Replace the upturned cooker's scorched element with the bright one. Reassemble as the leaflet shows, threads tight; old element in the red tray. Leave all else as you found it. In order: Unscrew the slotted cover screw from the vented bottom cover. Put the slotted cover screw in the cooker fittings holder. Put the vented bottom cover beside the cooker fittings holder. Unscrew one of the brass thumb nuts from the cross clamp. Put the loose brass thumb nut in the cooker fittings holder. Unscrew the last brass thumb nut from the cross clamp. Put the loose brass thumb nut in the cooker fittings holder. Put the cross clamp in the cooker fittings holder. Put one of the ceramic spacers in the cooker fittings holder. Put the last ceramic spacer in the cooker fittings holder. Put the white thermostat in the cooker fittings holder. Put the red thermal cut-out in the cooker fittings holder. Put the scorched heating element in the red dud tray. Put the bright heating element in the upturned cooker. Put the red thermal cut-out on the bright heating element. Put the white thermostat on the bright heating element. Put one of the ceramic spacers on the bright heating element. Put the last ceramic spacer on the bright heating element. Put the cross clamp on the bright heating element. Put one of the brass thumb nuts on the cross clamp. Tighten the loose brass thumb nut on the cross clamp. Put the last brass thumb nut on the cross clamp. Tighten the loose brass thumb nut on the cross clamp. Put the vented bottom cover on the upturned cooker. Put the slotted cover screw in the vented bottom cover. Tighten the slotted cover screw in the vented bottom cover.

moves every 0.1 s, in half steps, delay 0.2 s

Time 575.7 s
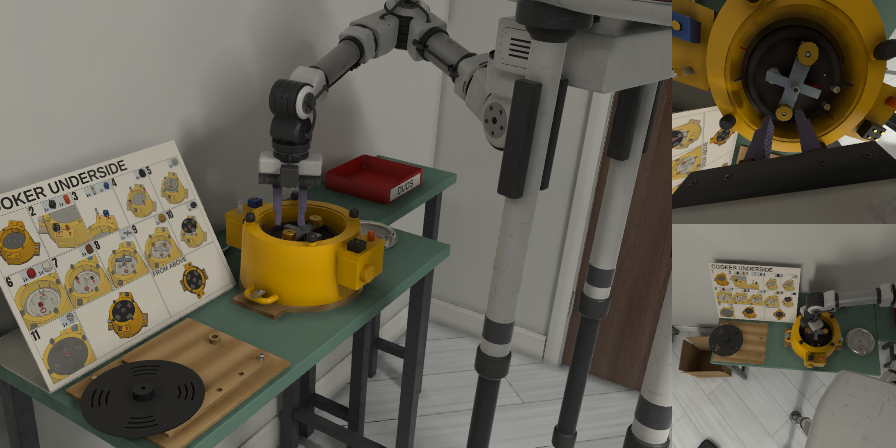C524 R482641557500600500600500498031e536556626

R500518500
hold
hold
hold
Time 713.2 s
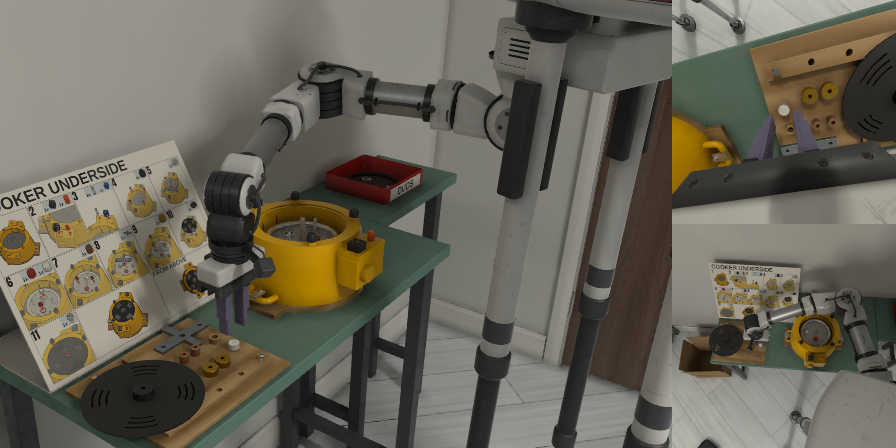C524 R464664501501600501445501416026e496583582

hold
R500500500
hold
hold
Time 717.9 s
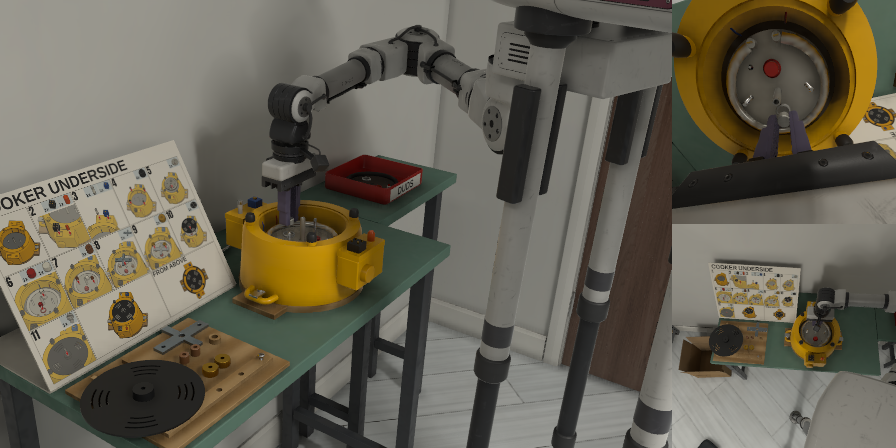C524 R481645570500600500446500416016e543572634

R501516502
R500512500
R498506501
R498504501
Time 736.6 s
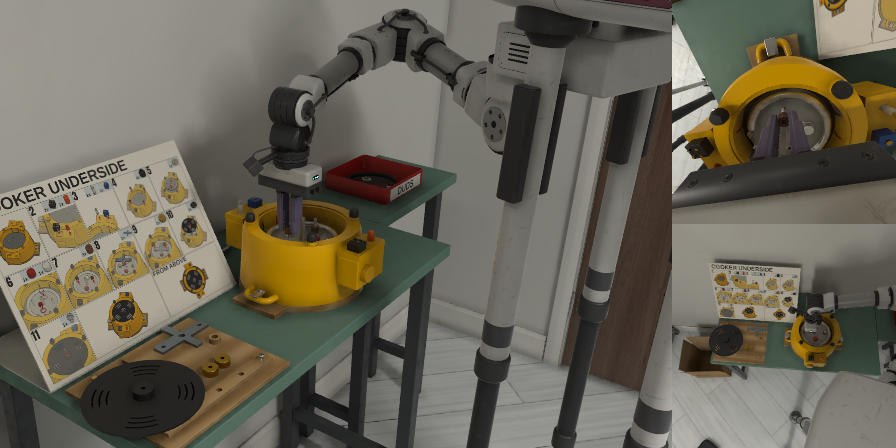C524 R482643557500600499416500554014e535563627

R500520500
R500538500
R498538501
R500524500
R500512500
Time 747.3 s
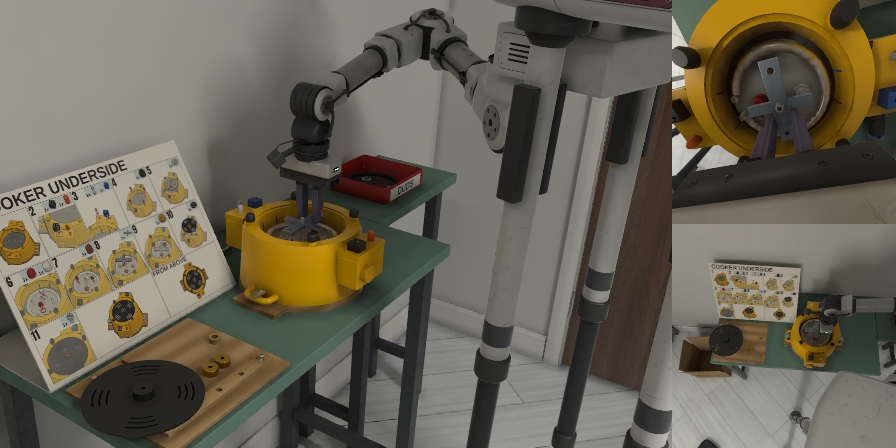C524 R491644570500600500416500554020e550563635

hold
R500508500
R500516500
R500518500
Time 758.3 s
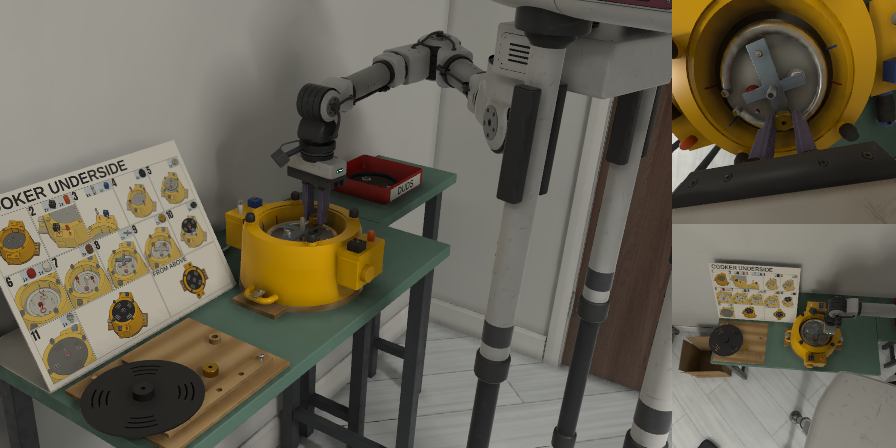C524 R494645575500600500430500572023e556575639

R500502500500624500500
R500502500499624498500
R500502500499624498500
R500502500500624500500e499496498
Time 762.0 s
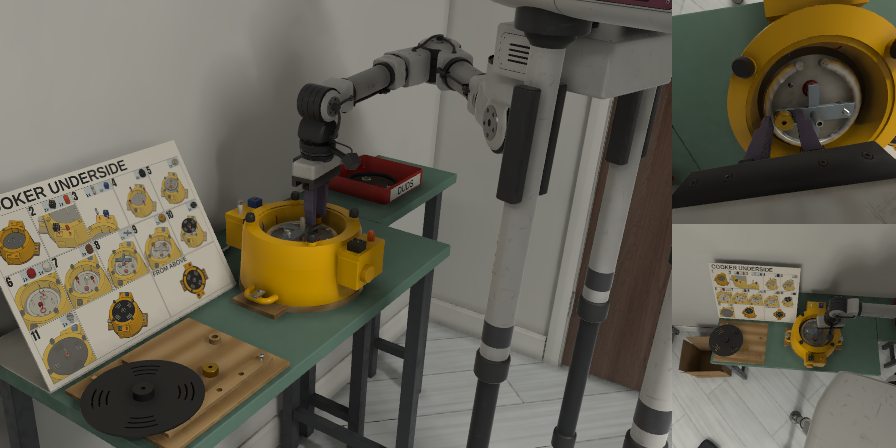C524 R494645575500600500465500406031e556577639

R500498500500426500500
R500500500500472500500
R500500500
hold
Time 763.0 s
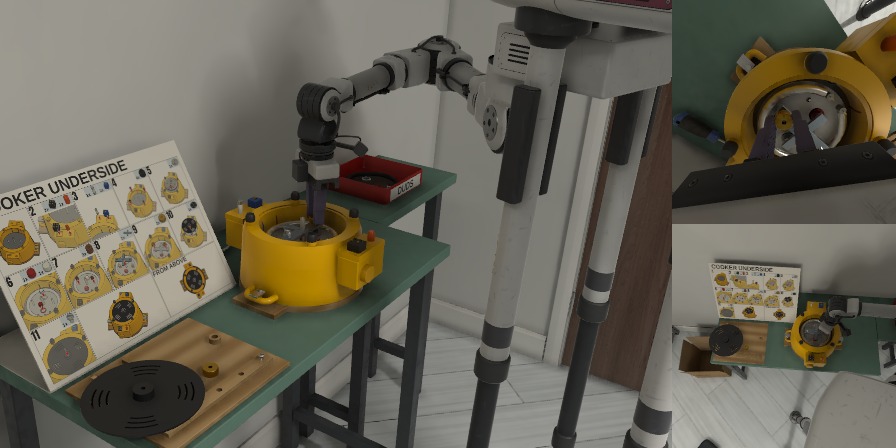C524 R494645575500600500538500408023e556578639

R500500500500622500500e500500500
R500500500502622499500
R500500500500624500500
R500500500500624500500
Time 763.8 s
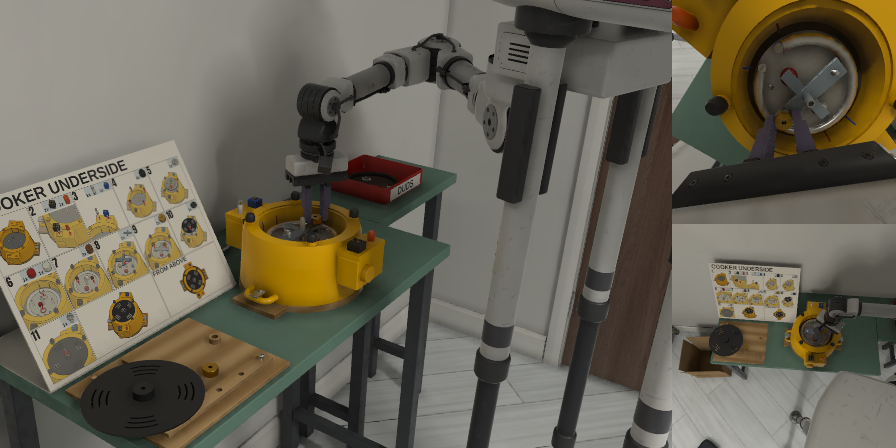C524 R494645575500600500402500480023e556576639

R500500500500622500500
R500500500500624500500
R500500500499624498500
R500500500499624498500
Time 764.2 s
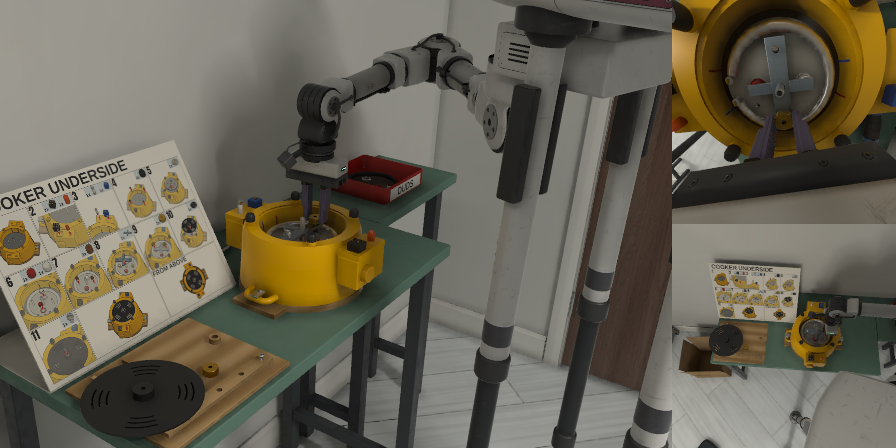C524 R494645575499600500416500554023e556576639

R500500500500624500500e499498498
R500500500500624500500
R500500500500624500500
R500500500500624500500
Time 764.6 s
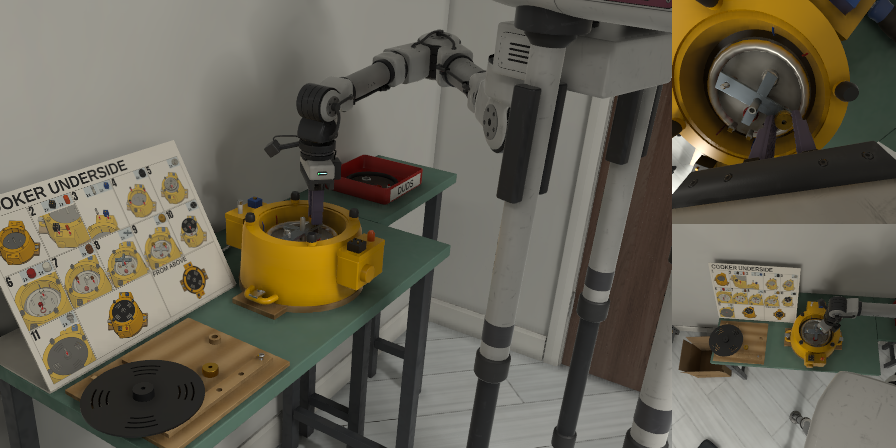C524 R494645575500600500490500600023e556574639

R500500500500624500500e500498500
R500500500500624500500
R500500500500622500500
R500500500500622500500
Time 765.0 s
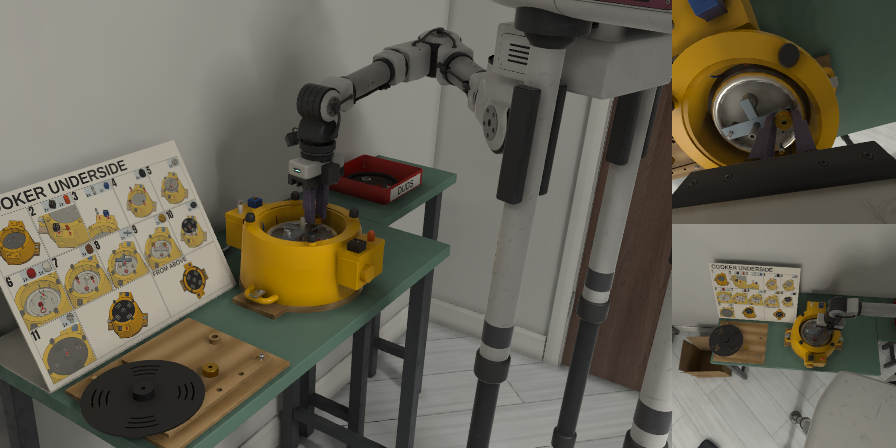C524 R494645575500600500572500570023e556573639

R500500500500616500510e499494498
R500500500499574498508
R500500500499528498500
R500500500500506500500
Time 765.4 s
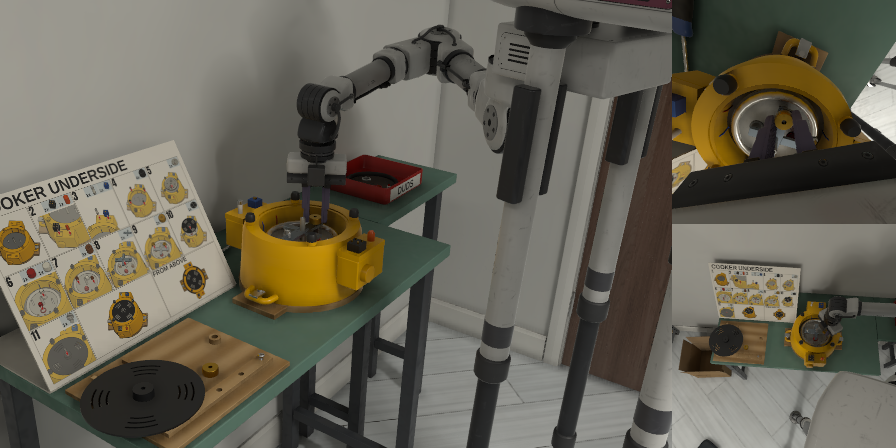C524 R494645575500600500599500483023e556572639

hold
hold
hold
hold
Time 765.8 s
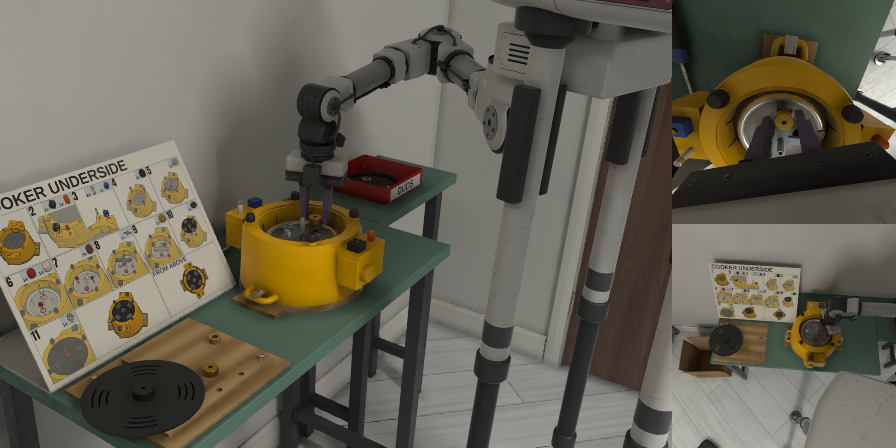C524 R494645575500600500597500477031e556572639

R500500500500450500500
R500500500500400500500
R500500500500378500500
R500500500500376500500
R500500500500376500500
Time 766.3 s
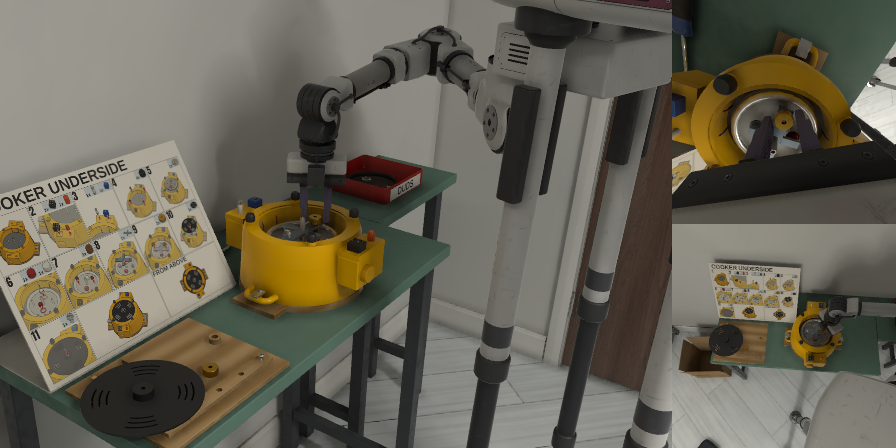C524 R494645575500600500597500522031e556573639

R500500500500376500500
R500500500500376500500
R500500500500378500500
R500500500500378500500
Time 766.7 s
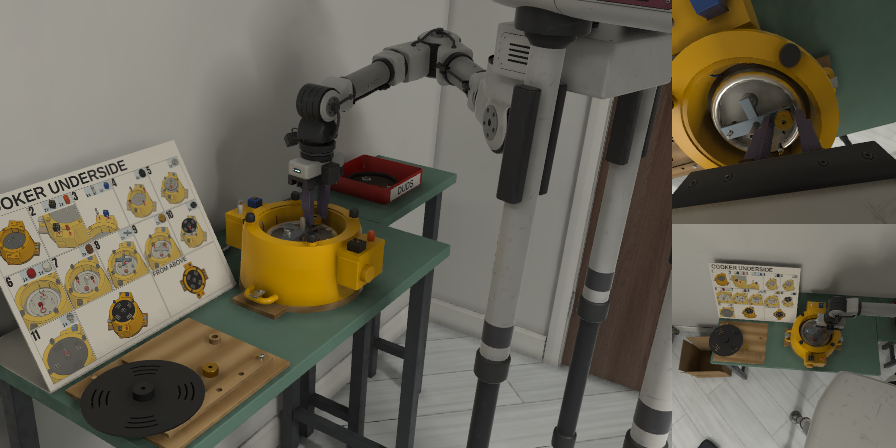C524 R494645575500600500553500585031e556573639

R500500500500376500500
R500500500500376500500
R500500500500376500500
R500500500497376499500
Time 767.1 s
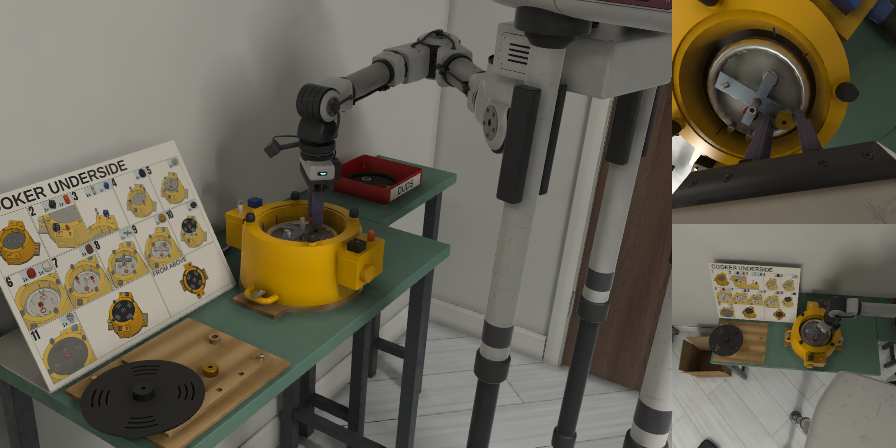C524 R494645575500600500467500595031e556574639

R500500500497376499500
R500500500500378500500
R500500500501378502500
R500500500500376500500
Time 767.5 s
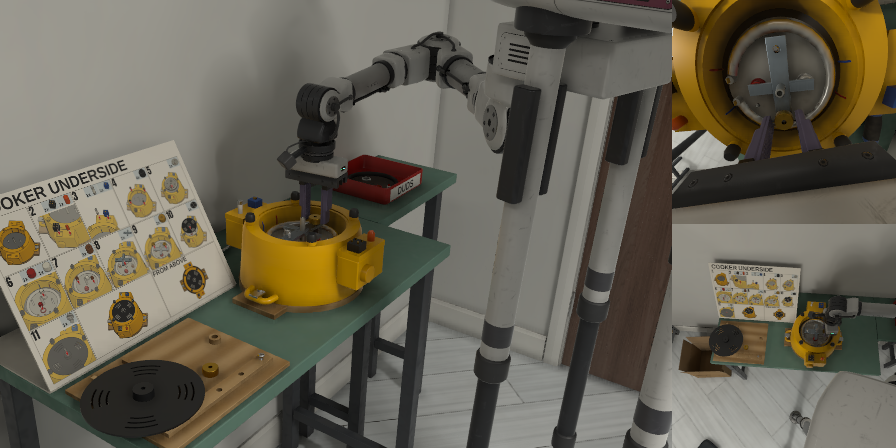C524 R494645575500600500403500523031e556576639

R500500500500376500500
R500500500500376500500
R500500500500376500500
R500500500499378498500
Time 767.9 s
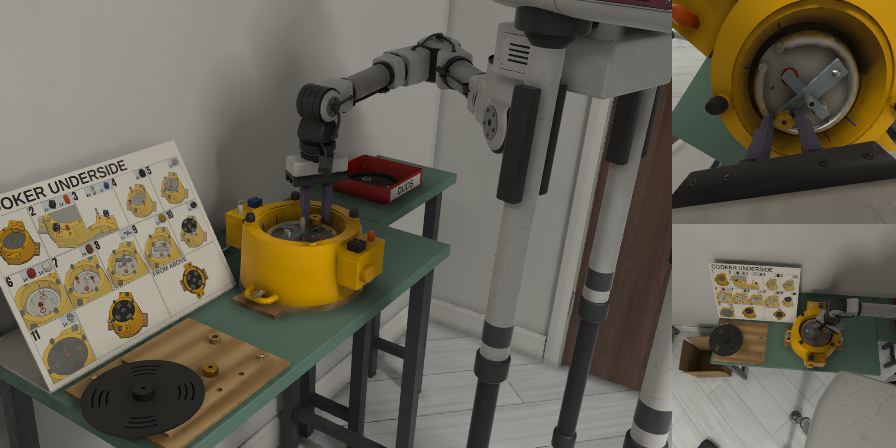C524 R494645575500600500415500448031e556576639

R500500500499378498500
R500500500500376500500
R500500500498384501469
R500500500500426500500
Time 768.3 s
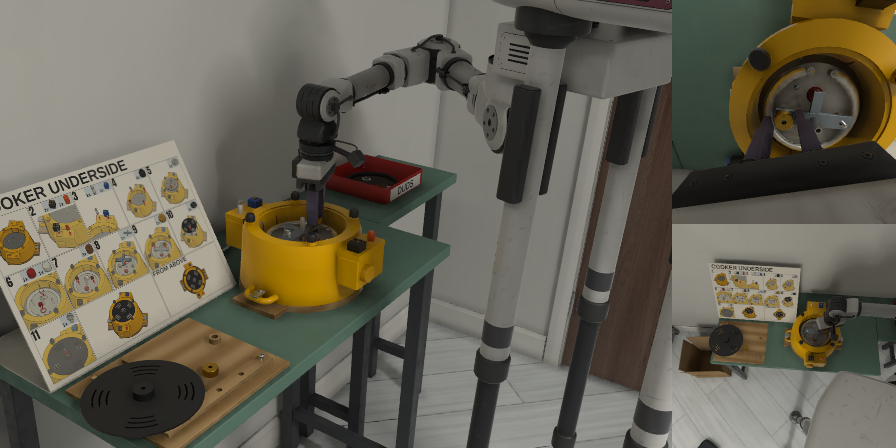C524 R494645575500600500498500400031e556577639

R500500500500472500500
hold
R500500500500500500500
hold
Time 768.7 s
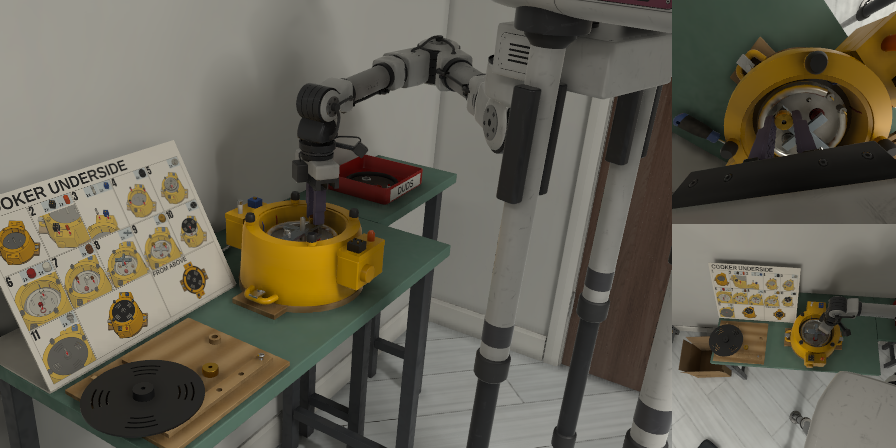C524 R494645575500600500541500409023e556577639

hold
R500500500500550500500e500504500
R500500500500600500500
R500500500500622500500
R500500500500622500500e500502500
R500500500500624500500
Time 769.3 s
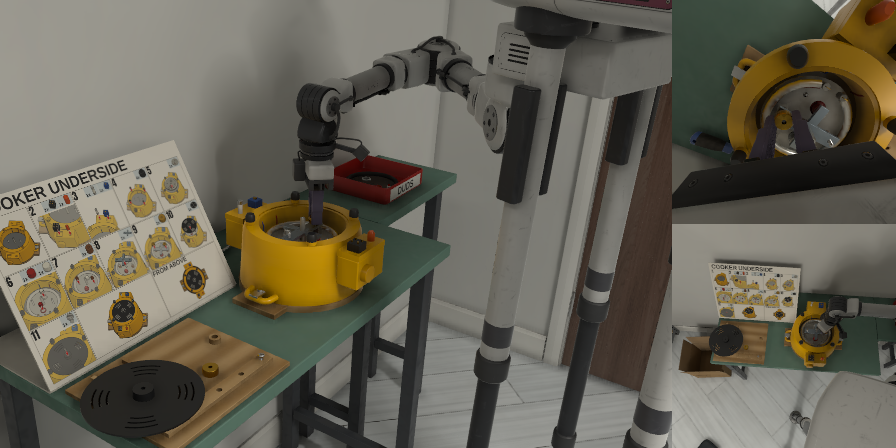C524 R494645575500600500497500400023e556577639

R500500500502624499500
R500500500502624499500
R500500500502624499500
R500502500502624499500e497498499
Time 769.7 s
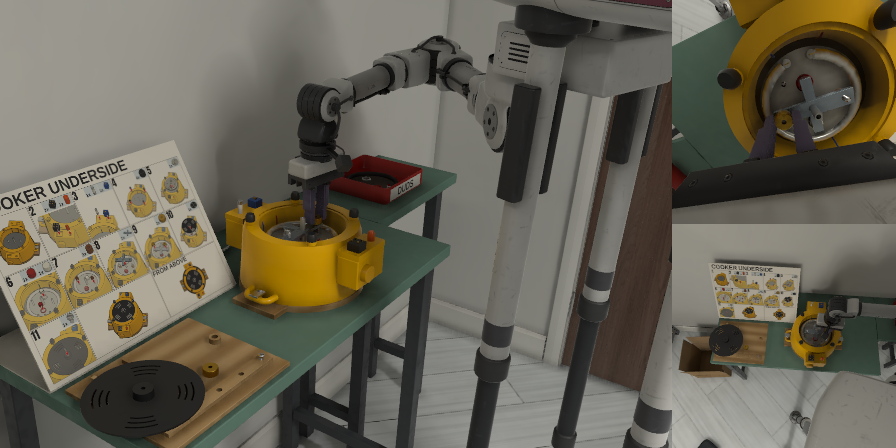C524 R494645575500600500427500431023e556577639

R500502500500622500500
R500500500500622500500
R500500500500624500500
R500500500500624500500e496500497
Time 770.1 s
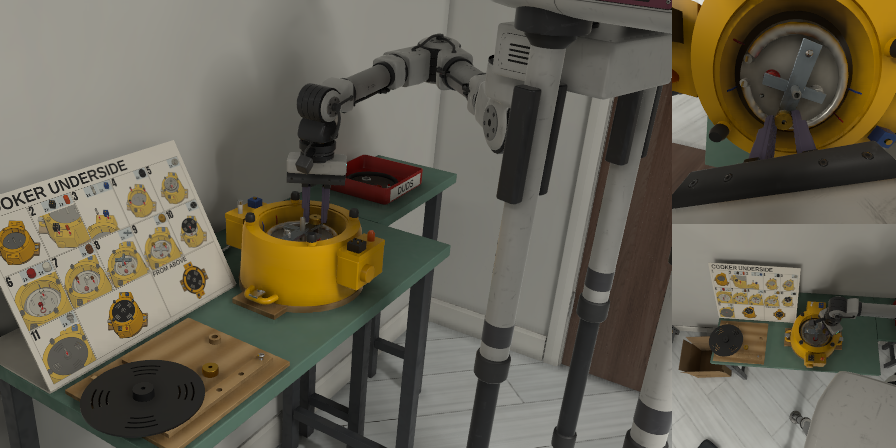C524 R494645575500600500403500524023e556576639

R500500500499624498500
R500500500499624498500
R500500500500624500500
R500500500500624500500e500500500
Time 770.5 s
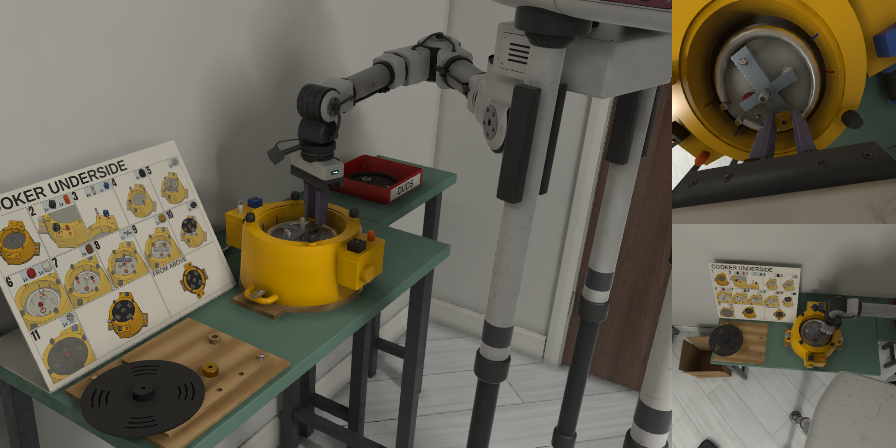C524 R494645575500600500458500591023e556575639

R500500500500624500500
R500500500500624500500
R500500500500622500500
R500500500500622500500
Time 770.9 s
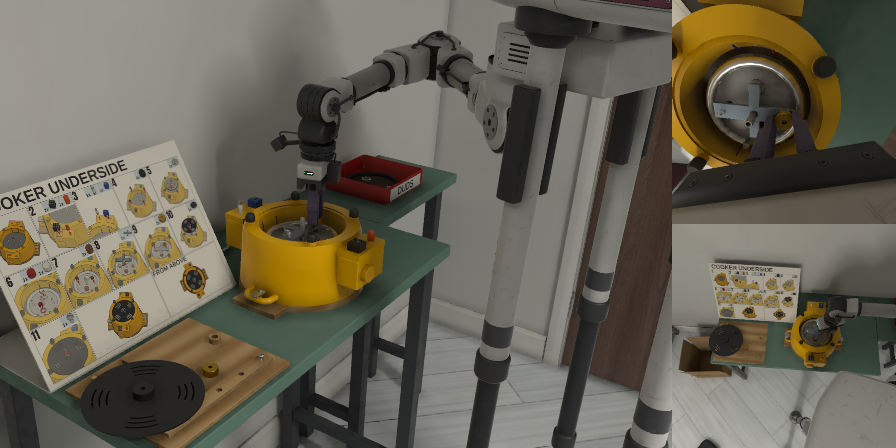C524 R494645575500600500545500590023e556574639

R500500500500624500500e500500500
R500500500500624500500
R500500500500616500510
R500500500500574500508
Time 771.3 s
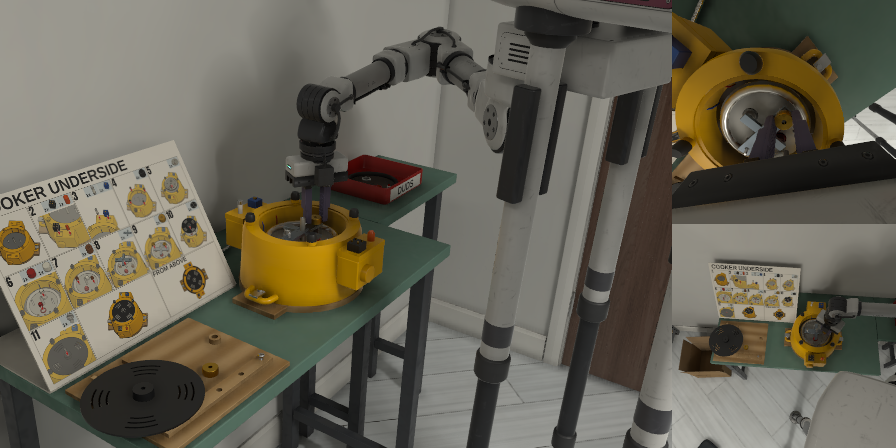C524 R494645575500600500598500522023e556573639

hold
R500500500500504500500
hold
hold
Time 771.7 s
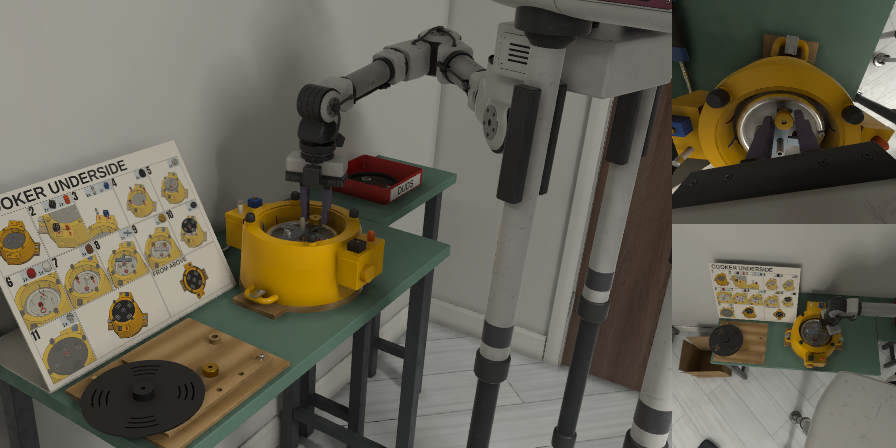C524 R494645575500600500598500478032e556572639

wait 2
R500500500499452498500
R500500500499402498500
R500500500500378500500
R500500500498376501500
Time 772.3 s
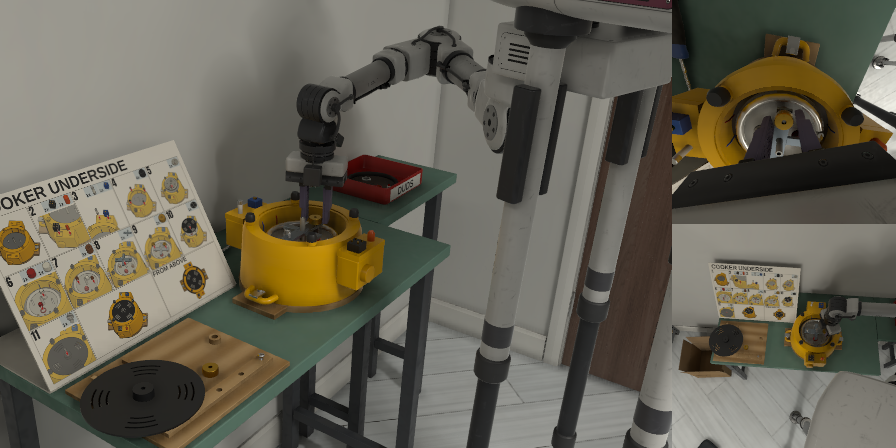C524 R494645575500600500600500490031e556572639

R500500500498376501500
R500500500500378500500
R500500500500376500500
R500500500500376500500
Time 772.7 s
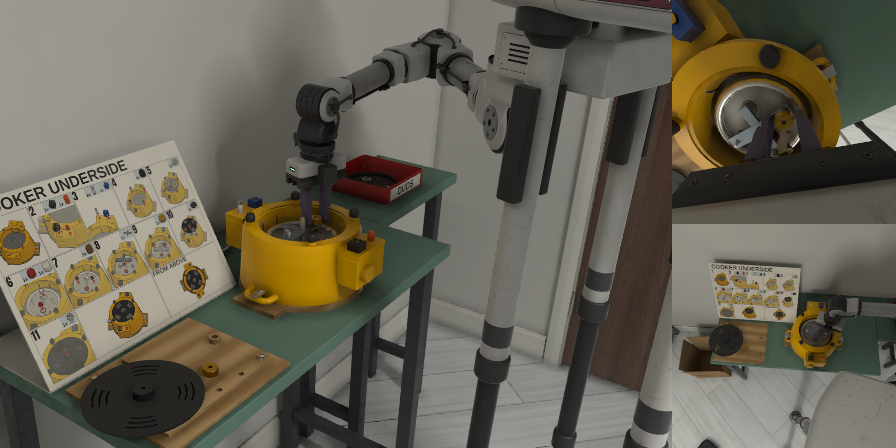C524 R494645575500600500562500578031e556574639

R500500500498376501500
R500502500498376501500
R500502500500378500500
R500500500500378500500
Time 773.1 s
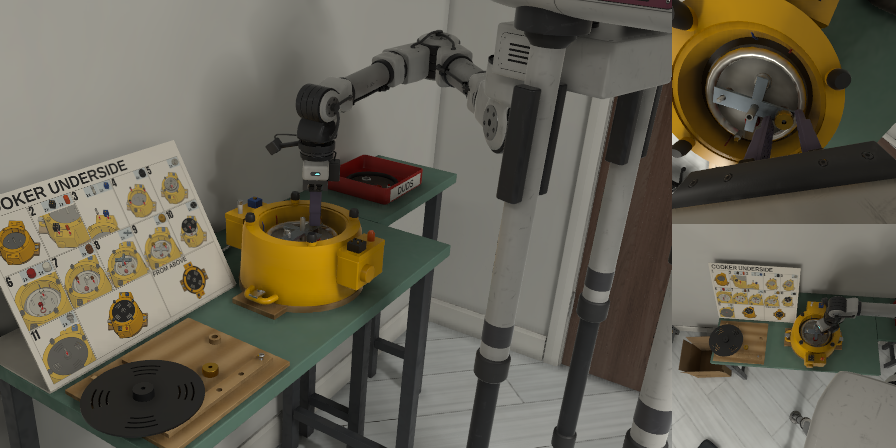C524 R494645574500600500489500599031e556575639

R500500500500376500500
R500500500498376501500
R500500500498376501500
R500500500500376500500
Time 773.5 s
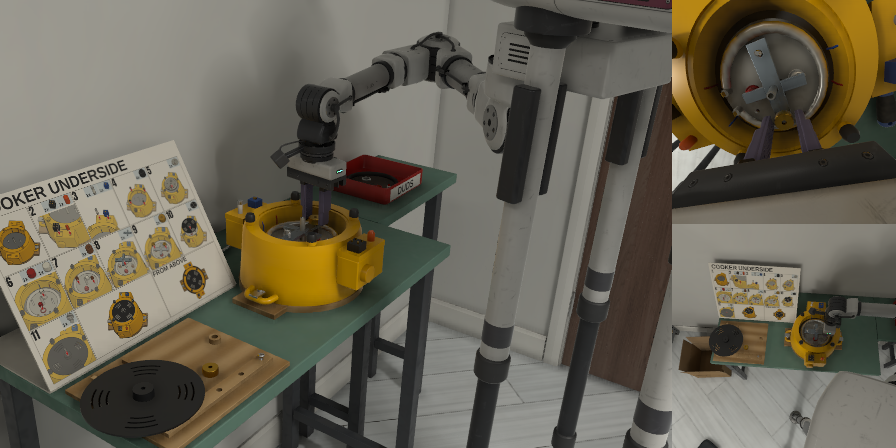C524 R494645575500600500416500554031e556576639

R500500500500376500500
R500500500500378500500
R500500500500378500500
R500500500500376500500
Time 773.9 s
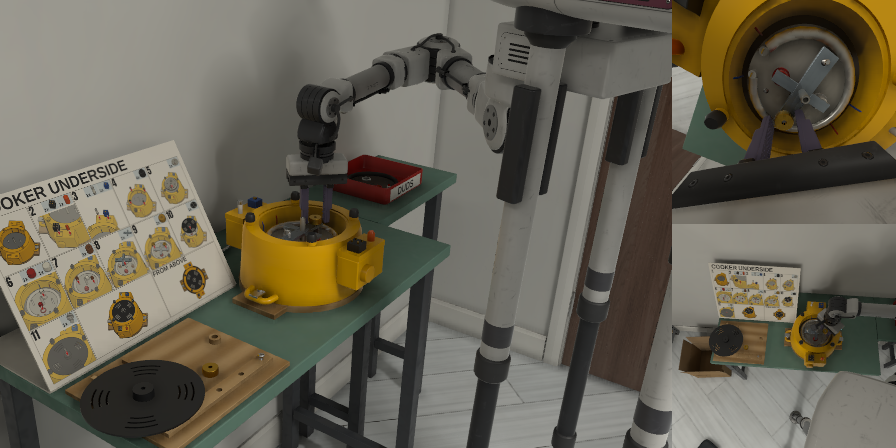C524 R494645574500600500409500458031e556576639

R500500500500376500500
R500500500500376500500
R500500500499376498500
R500500500499386498469
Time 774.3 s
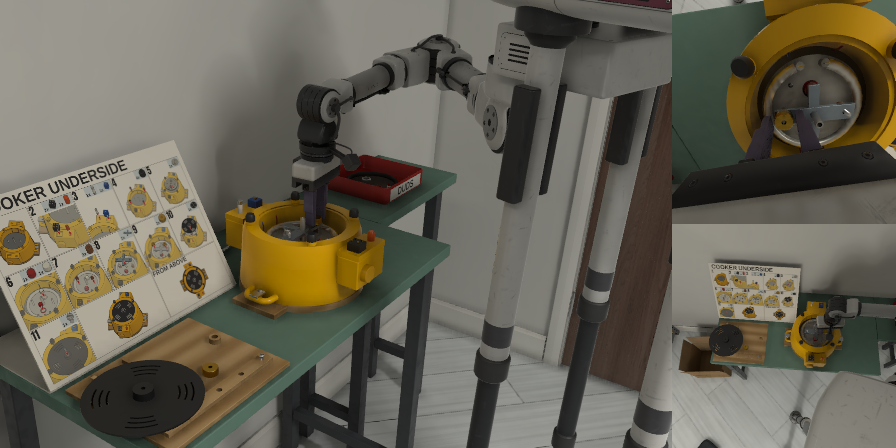C524 R494645575500600500476500403031e556577639

R500500500500426500500
hold
hold
hold
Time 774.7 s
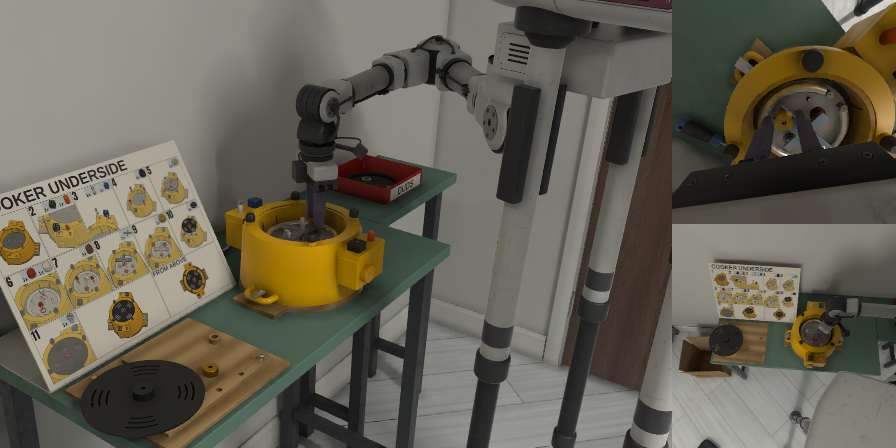C524 R494645575500600500541500409024e556577639

hold
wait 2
R500500500500550500500e500504500
R500500500500598500500
R500500500500620500500
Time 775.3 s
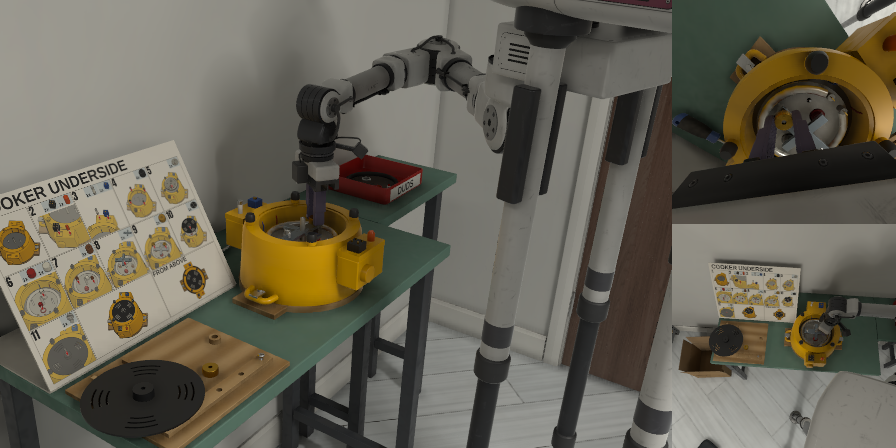C524 R494645575500600500538500408023e556578639

R500500500500622500500e500502500
R500500500500624500500
R500500500500624500500
R500500500500624500500
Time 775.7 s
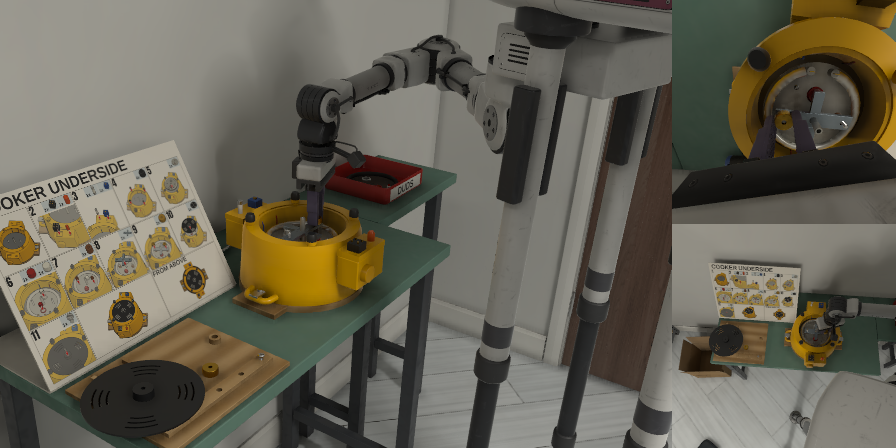C524 R494646575500600500455500411023e556578639

R500500500502624499500e497498499
R500500500502624499500
R500500500500624500500
R500500500500624500500
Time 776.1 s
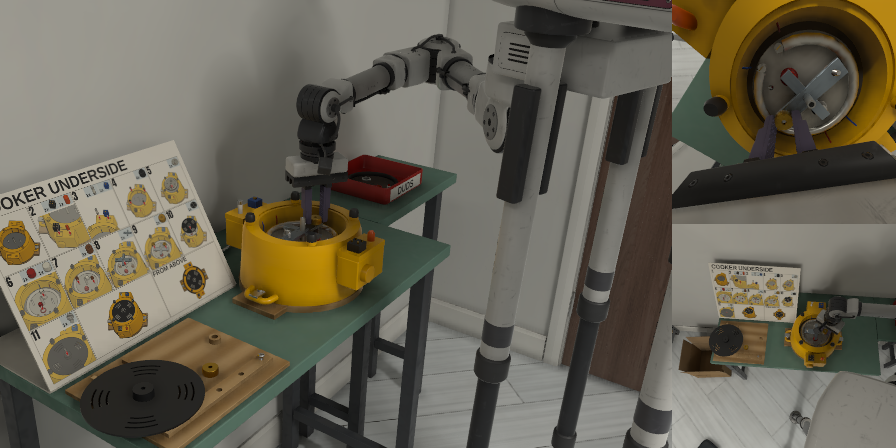C524 R494646575500600500405500469023e556577639

R500500500502624499500e497496499
R500500500502624499500
R500500500500622500500
R500500500500622500500e500498500
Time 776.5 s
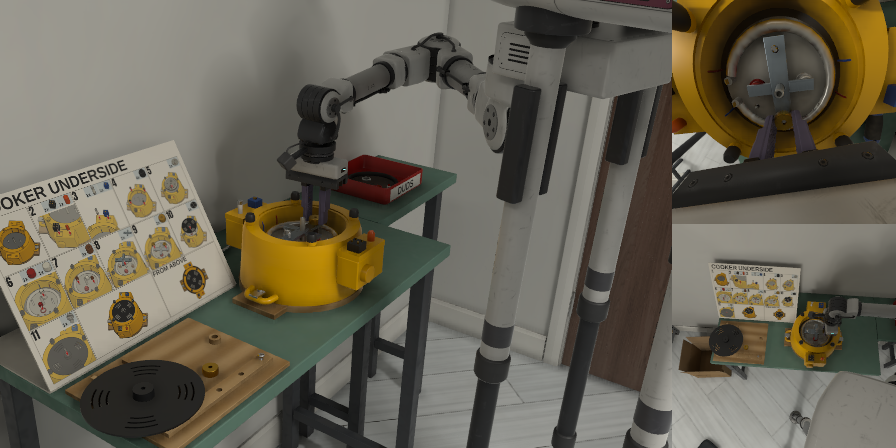C524 R494646575500600500423500564023e556576639

R500500500500624500500
R500500500500624500500
R500500500500624500500
R500500500500624500500e499498498
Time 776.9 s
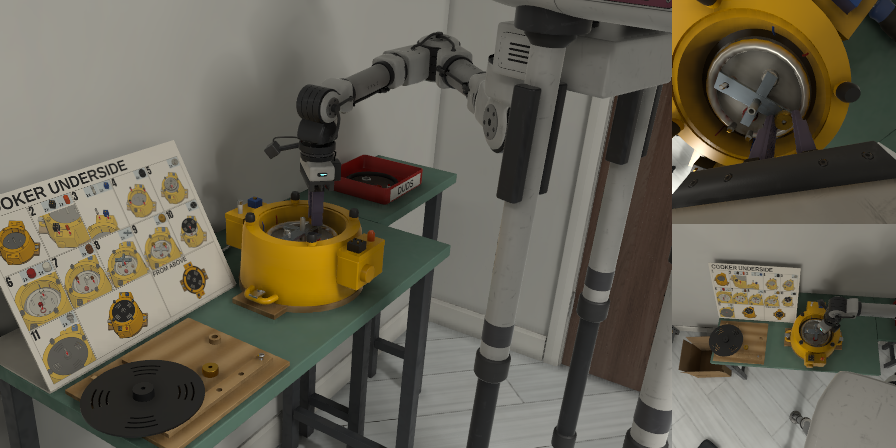C524 R494646575500600500501500600023e556575639

R500500500500624500500
R500500500500624500500
R500500500500624500500e499494498
R500500500500622500500
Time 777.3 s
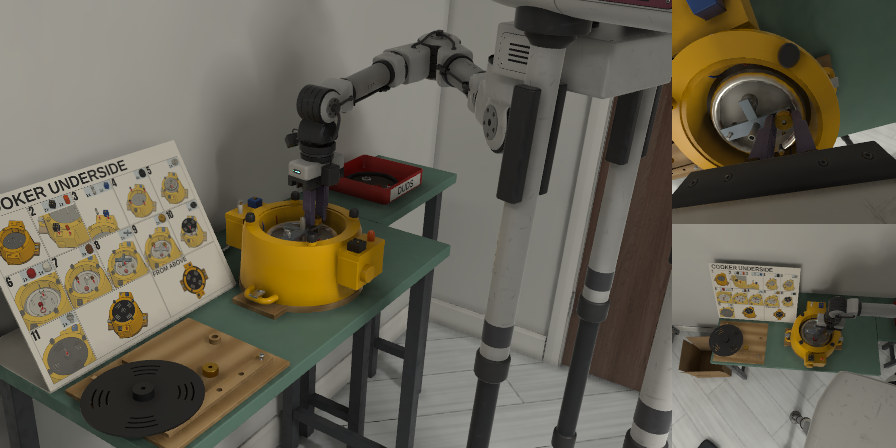C524 R494646575500600500579500562023e556574639

R500500500500614500510
R500500500499574498508e496502497
R500500500499530498500
hold
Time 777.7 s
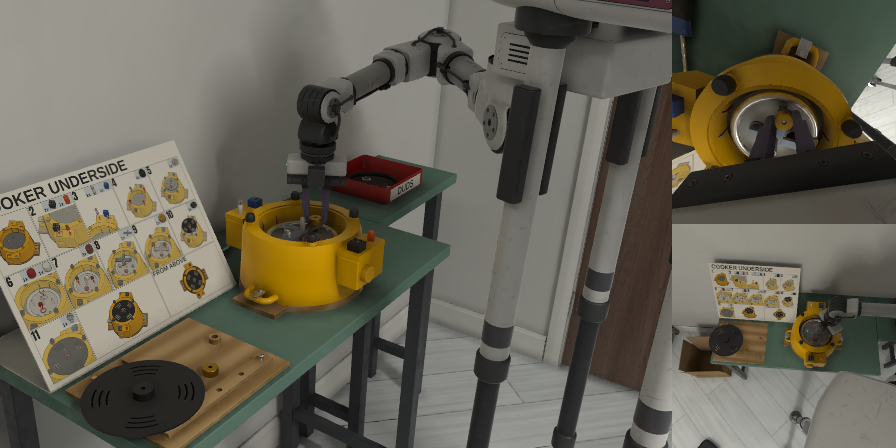C524 R494646575500600500599500483023e556573639

hold
hold
hold
hold
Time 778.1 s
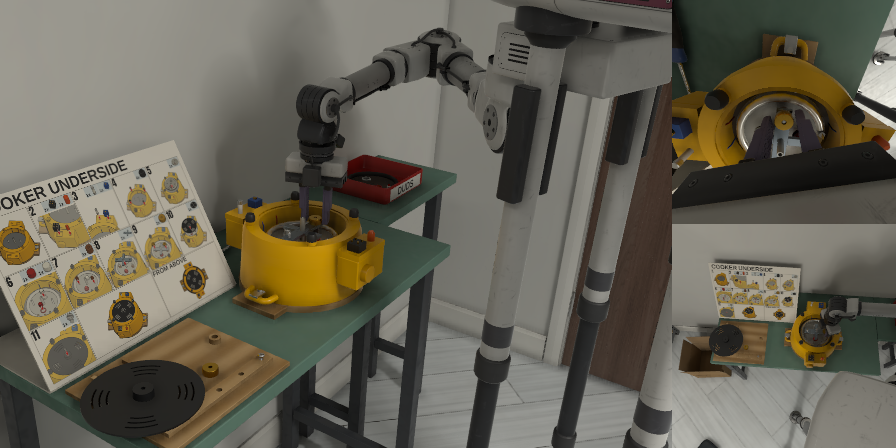C524 R494646575500600499597500478031e556573639

R500498500500450500500
R500498500500400500500
R500500500500378500500
R500502500500378500500
R500500500500378500500
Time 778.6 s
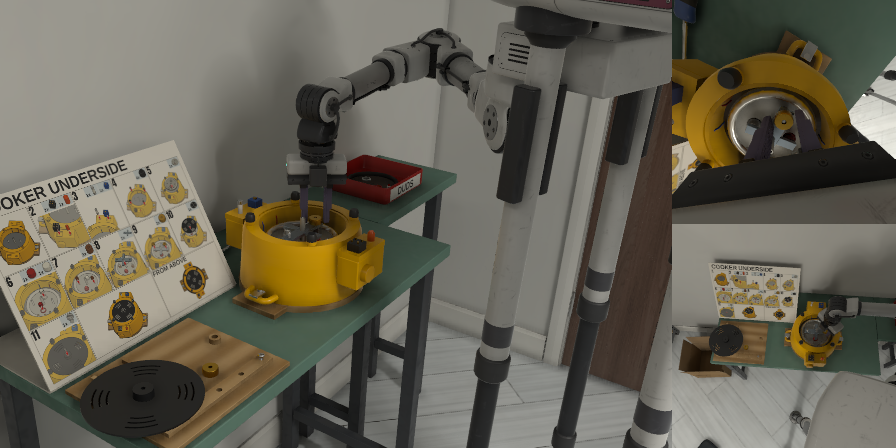C524 R494646575500600500594500534031e556574639

R500500500498376501500
R500500500498376501500
R500500500500376500500
R500500500500376500500
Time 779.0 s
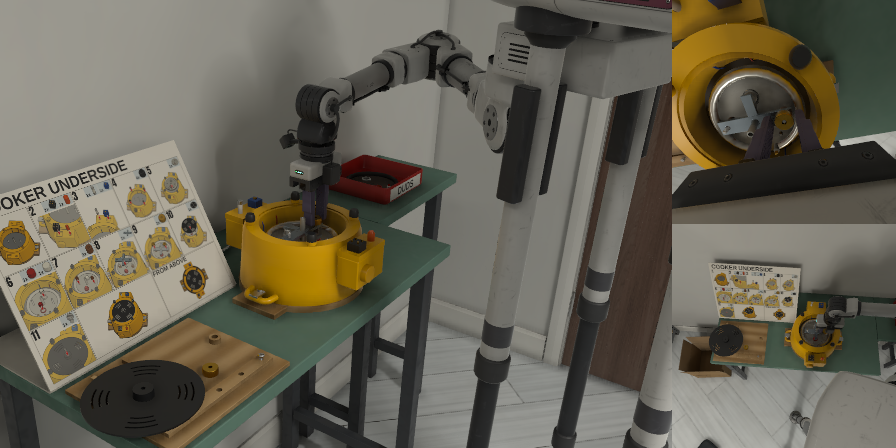C524 R494646575500600500533500594031e556575639

R500500500500376500500
R501500502498378501500
R500500500498378501500
R500500500500376500500
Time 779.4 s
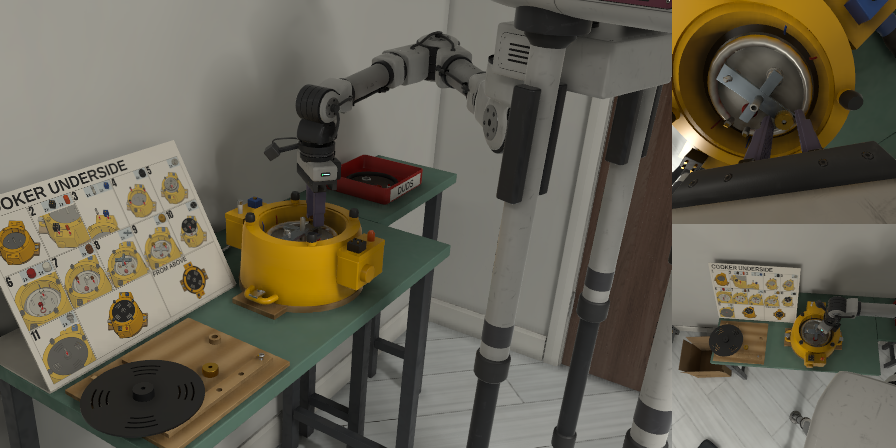C524 R494646575500600500447500585031e556575639

R500500500500376500500
R500500500500376500500
R500500500500376500500
R500500500500376500500
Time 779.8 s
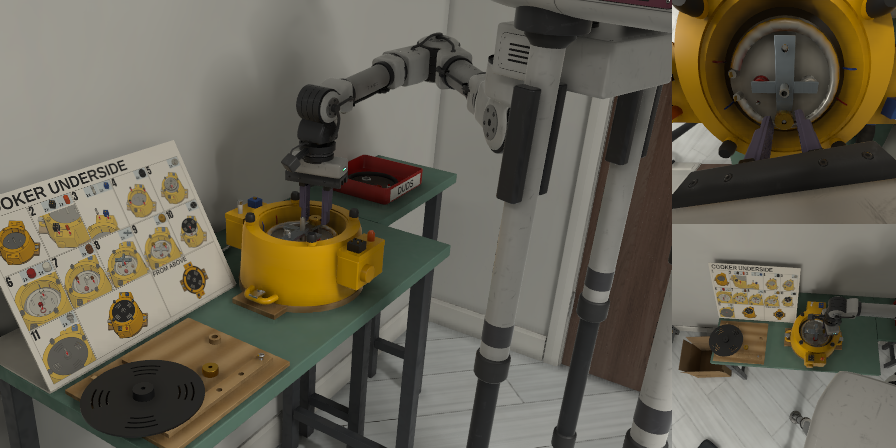C524 R494646575500600500403500523031e556576639

R500500500499378498500
R500500500499378498500
R500500500498376501500
R500500500498376501500
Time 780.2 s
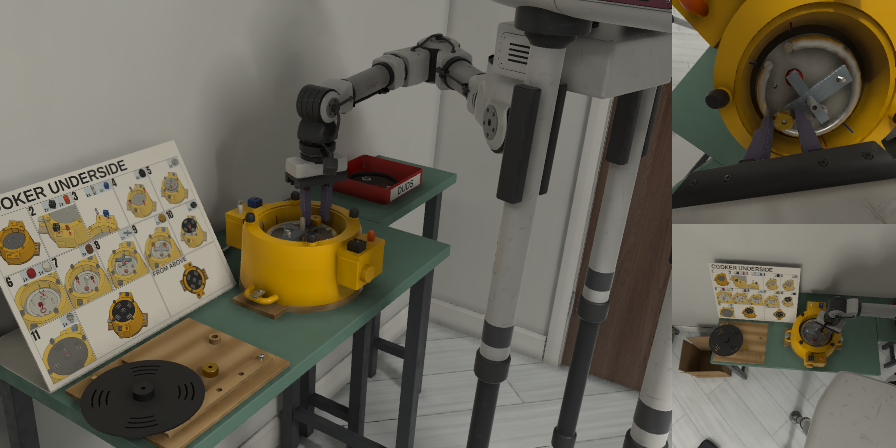C524 R494646575500600500428500431031e556577639

R500500500500376500500
R499500498500376500500
R500500500500386500469
R500500500500426500500
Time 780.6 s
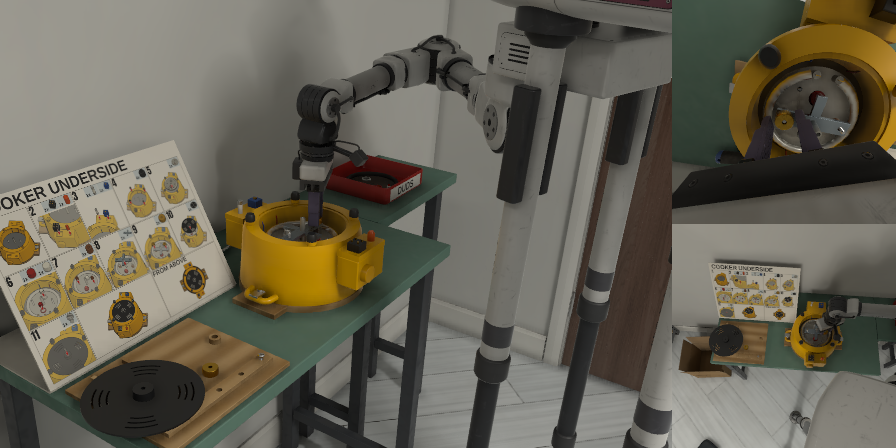C524 R494646575500600500498500400031e556577639

hold
hold
hold
R500500500500500500500
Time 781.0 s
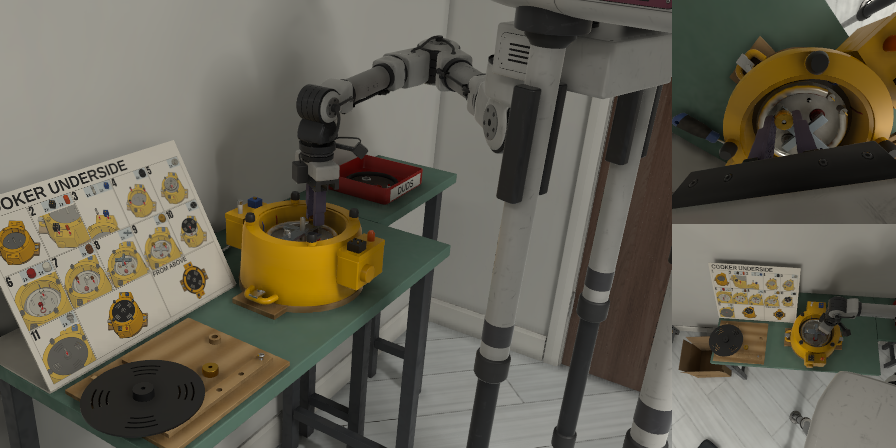C524 R494646575500600500541500409023e556577639

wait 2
R500500500500550500500e500504500
R500500500500600500500
R500500500500622500500
R500500500500622500500e500500500
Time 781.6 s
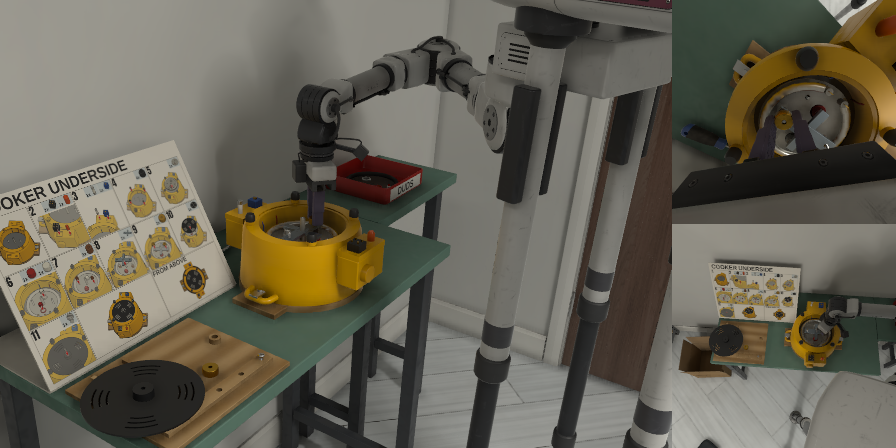C524 R494646575500600500508500400023e556578639

R500500500500622500500
R500500500500624500500
R500500500500624500500
R500500500502624499500e497498499
